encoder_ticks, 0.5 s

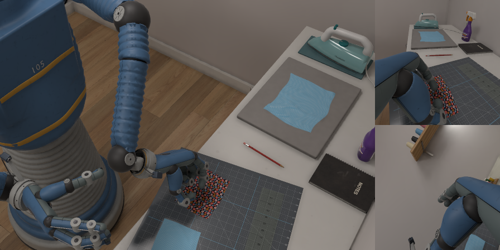R joints 117 45 14 130 -41 89 56, 673 -278 1116, 69 71 12, 71 -70 7, 154, tips 26 -17 196, 37 167 199, 7 168 200, -22 168 194. L joints 104 -13 46 66 86 84 1, 811 5 914, 55 1 -83, 3 -100 1, 14, tips 30 -47 176, 31 -103 179, 11 -70 120, -18 -65 107. Torso joints 282. Camera 1194 -635 2128, -36 54 -76, 82 57 2
3381,2555,2210,3526,1577,3061,2685,154,26,-17,196,37,167,199,7,168,200,-22,168,194,3228,1896,2566,2801,3023,3007,2060,14,30,-47,176,31,-103,179,11,-70,120,-18,-65,107,282

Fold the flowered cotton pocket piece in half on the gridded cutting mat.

3381,2555,2210,3525,1575,3062,2686,154,26,-17,196,37,167,199,7,168,200,-22,168,194,3192,1867,2559,2737,3020,3008,2033,14,30,-47,176,31,-103,179,10,-70,120,-18,-64,107,282
